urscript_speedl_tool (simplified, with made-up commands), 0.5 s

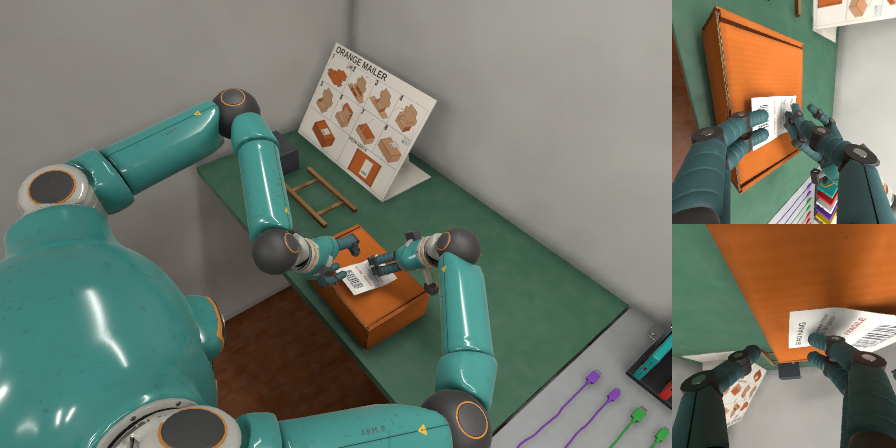R 132 743 656, -38 74 55, -84 -3 -54, 52, tips 0 -35 145, 12 34 147, -12 34 147. L 34 692 599, 50 69 52, 62 -71 35, 34, tips 0 26 146, 12 -25 146, -12 -25 146. Base. Camera 840, 2 70 71, 100 -2 0

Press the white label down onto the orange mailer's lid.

right: speedl(in_tool([-0.029, 0.029, -0.039, -0.02, 0.39, -0.01]), a=5)
right: rq_move(164)
right: set_thumb([0.000, 0.008, -0.001])
right: set_index([0.000, 0.023, 0.005])
right: set_middle([0.000, -0.006, 0.000])
left: speedl(in_tool([0.201, 0.040, 0.016, 0.22, -0.35, -0.07]), a=5)
left: rq_move(181)
left: set_thumb([0.000, 0.003, 0.000])
left: set_index([0.000, -0.004, 0.000])
left: set_middle([0.000, -0.003, 0.000])
set_base([0.001, 0.000, 0.000])
